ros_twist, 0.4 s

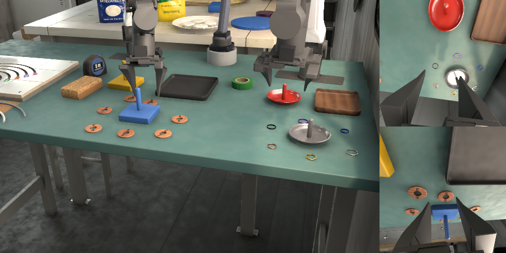R 393 -75 909, 37 14 -92, -35 94 0, 58. L 397 293 983, -3 -4 -100, -5 100 -4, 75. Camera 1268 435 1323, -81 -36 -46, -39 92 -3

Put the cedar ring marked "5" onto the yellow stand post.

right_twist: {linear: {x: 0.014, y: 0.022, z: -0.020}, angular: {x: 0.03, y: -0.06, z: -0.03}}
right_gripper: {position: 0.058}
left_twist: {linear: {x: 0.000, y: 0.000, z: 0.000}, angular: {x: 0.00, y: 0.00, z: 0.00}}
left_gripper: {position: 0.075}
